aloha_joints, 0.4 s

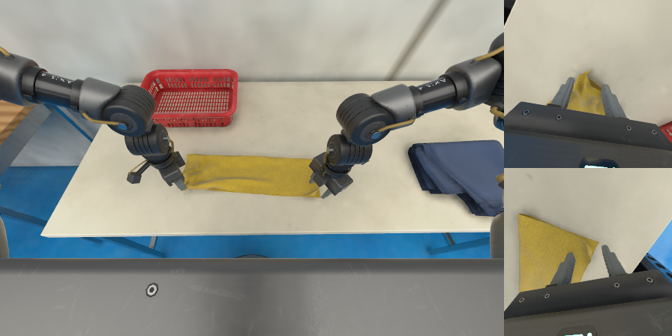R joints 98 30 -121 130 -63 -13 64, 392 -216 844, 2 2 -100, -86 -51 -3, 50. L joints 101 33 -125 125 -60 -9 120, 418 241 845, 2 -1 -100, 83 56 1, 51. Torso joints 718. Base. Head 0 58. Camera 119 0 1399, 53 0 -85, 0 -100 0
[1.755, 0.585, -2.178, 2.174, -1.048, -0.166, 2.091, 0.46, 1.710, 0.527, -2.118, 2.262, -1.104, -0.226, 1.113, 0.46, 0.718, 0.000, 0.000, 0.000, 0.001, 1.012]

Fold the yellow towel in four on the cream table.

[1.861, 0.629, -2.151, 2.211, -1.103, -0.043, 2.028, 0.46, 1.826, 0.587, -2.091, 2.291, -1.148, -0.080, 1.176, 0.46, 0.716, 0.000, 0.000, 0.000, 0.000, 1.011]
